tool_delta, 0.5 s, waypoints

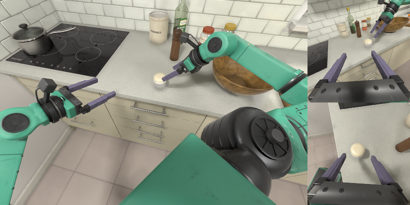R 72 383 447, -53 77 36, 57 0 82, 80. L -174 332 313, 57 30 77, 78 9 -62, 80. Camera 1394, 0 80 60, 100 0 0

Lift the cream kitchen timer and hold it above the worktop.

R503495533 L500500500
